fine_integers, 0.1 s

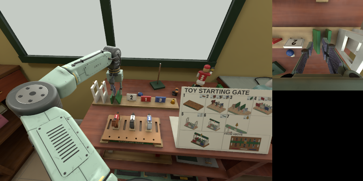R 770 166 88, 0 0 -100, 0 100 0, 28. Base. Camera 242 6 529, 78 6 -62, 8 -100 0
77041,16601,8796,-7,-31409,-9,2843,0,0,0

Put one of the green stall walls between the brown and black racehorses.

77045,16476,7407,-21,-31418,3,2845,19,-8,-1
